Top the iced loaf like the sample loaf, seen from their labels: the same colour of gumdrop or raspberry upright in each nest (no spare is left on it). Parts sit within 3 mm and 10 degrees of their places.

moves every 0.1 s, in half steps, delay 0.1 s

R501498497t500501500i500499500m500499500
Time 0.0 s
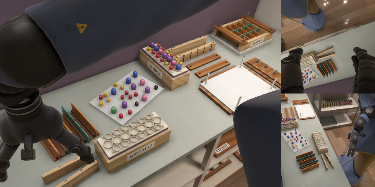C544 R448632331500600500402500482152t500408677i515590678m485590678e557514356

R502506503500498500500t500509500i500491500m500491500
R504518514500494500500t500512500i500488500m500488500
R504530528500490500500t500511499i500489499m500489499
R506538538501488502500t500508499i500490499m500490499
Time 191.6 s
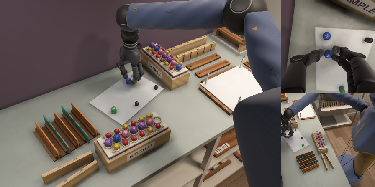C544 R490708495500600500578500437019t500479676i515521678m485520679e573587426

Rt500499500i500496500m500499499
hold
Ri500496500
Ri500495500
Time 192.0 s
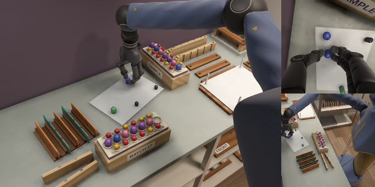C544 R490708495500600500578500437018t500478676i515518678m485520678e573587426

Rt500503499i500499499m500498499
Rt500506498i500498499m500496499
Rt500506498i500498499m500495499
hold
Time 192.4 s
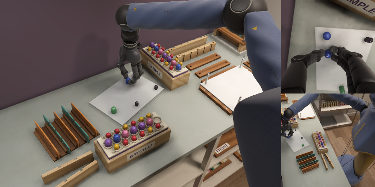C544 R490708495500600500578500437014t500480676i515514677m485519678e573587426

hold
Rm500495498
Rm500494498
hold
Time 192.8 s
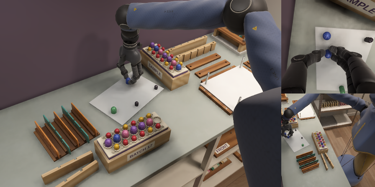C544 R490708495500600500578500437012t500481676i515513677m485519678e573587426

hold
R501494497
R501488497
R499476498
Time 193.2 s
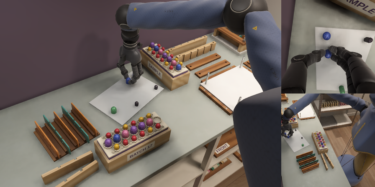C544 R490708495500600500578500437012t500481676i515513677m485519678e573587426

R499462494
R501442486
R507426473
R519420445
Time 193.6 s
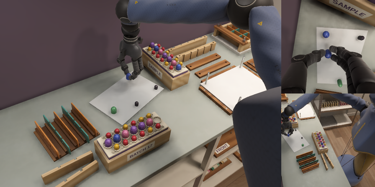C544 R491698493500600500578500437012t500481676i515513677m485519678e574582424

R529424419
R538434402e575440482
R541448391e578448483
R542462384e577460486
